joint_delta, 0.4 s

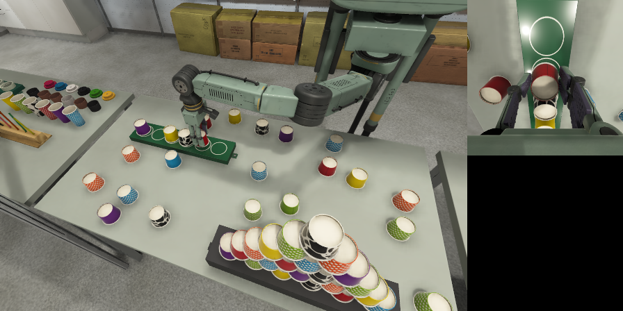R joints 24 105 93 72 -106 -92 -5, 531 -533 895, 0 0 -100, 100 -1 0, 51. Torso joints 608. Base. Camera 1037 -183 1517, -57 -25 -78, -33 94 -7

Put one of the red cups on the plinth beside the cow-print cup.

R496493502509506508496499 B500500500
